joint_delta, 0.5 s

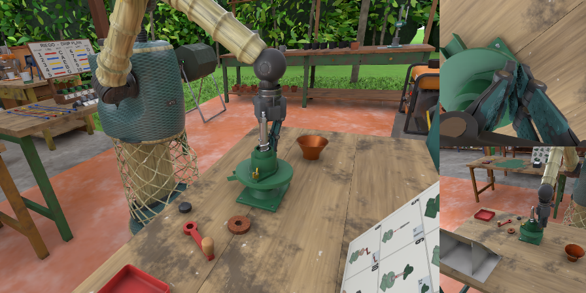R joints 137 0 11 86 -9 -52 55, 841 -129 132, 0 1 -100, 67 74 1, 3. Torso joints 505. Base. Camera 1207 -730 453, -63 66 -41, 74 66 -8

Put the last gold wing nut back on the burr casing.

R496500499502500505499497 B500500500
